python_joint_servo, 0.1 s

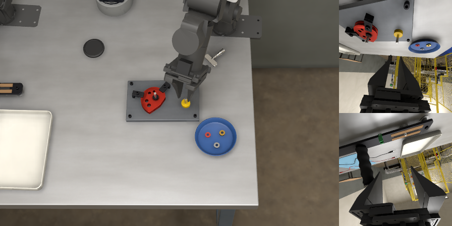R joints -20 -49 148 32 64 -13, 289 -316 115, 79 17 -59, -13 99 10, 75. L joints 18 -31 144 25 90 0, 313 217 81, 64 -21 -74, 31 95 0, 22. Camera 897 286 1273, -41 -8 -91, -9 100 -5
right.servo_j([-0.355, -0.850, 2.580, 0.556, 1.124, -0.231])
right.gripper.move(0.075)
left.servo_j([0.316, -0.536, 2.508, 0.432, 1.571, -0.003])
left.gripper.move(0.022)

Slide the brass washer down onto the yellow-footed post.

left.servo_j([0.209, -0.528, 2.508, 0.430, 1.581, 0.008])
